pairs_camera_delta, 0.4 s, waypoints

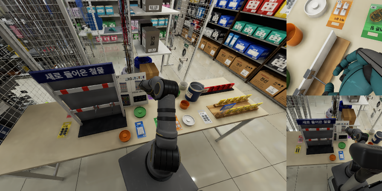R 139 -1 882, 53 -14 84, 22 97 2, 9, tips 15 24 91, 15 55 92, 5 37 63. Base. Camera 764, 0 -68 -73

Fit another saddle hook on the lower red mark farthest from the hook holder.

position x=+44 y=+1 z=+55 rotation rx=+2.0 ry=+6.6 rz=+9.7 grip=+1 thumb thumb_x=+0 thumb_y=-1 thumb_z=+0 index index_x=+0 index_y=+0 index_z=+0 middle middle_x=+0 middle_y=+0 middle_z=+0 | base forward=+0 left=+0 turn_left=+0.0
